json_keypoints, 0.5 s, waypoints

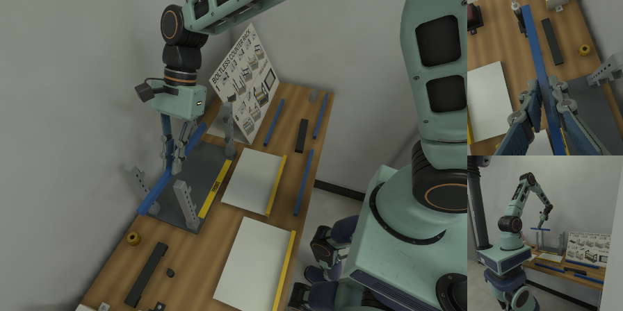R 520 169 1098, -5 49 -87, 100 9 0, 11. Base. Camera 216 395 1564, 33 -53 -79, -87 -50 -3
{"arm": {"points": [525.4, 109.6, 1201.9, 504.1, 167.4, 1097.7, 535.1, 170.2, 1097.6]}, "base": [0.0, 0.0, 0.000]}

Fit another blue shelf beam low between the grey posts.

{"arm": {"points": [618.9, 2.9, 1066.8, 605.4, 61.0, 962.2, 625.4, 62.2, 962.2]}, "base": [-0.2, 0.1, 0.000]}
